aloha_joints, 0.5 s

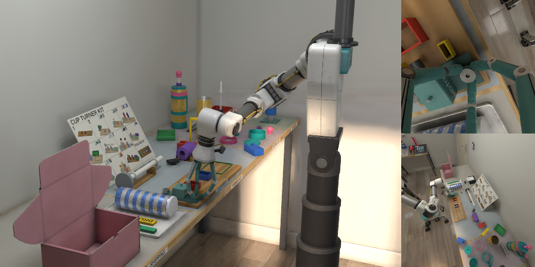R joints 48 40 -86 120 40 -85 -35, 452 -102 35, 17 -2 -99, -44 89 -9, 18, tips 0 -15 198, 15 1 198, -9 13 199. Torso joints 481. Base. Camera -169 1740 869, 30 -91 -30, -95 -32 0
[0.833, 0.706, -1.508, 2.099, 0.703, -1.486, -0.616, 0.10, 0.000, -0.015, 0.198, 0.015, 0.001, 0.198, -0.009, 0.013, 0.199, 0.481, 0.000, 0.000, 0.000]

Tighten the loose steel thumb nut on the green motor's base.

[0.769, 0.692, -1.435, 2.097, 0.671, -1.523, -0.331, 0.23, 0.001, 0.013, 0.186, -0.030, 0.006, 0.180, 0.014, -0.032, 0.175, 0.481, 0.000, 0.000, 0.000]
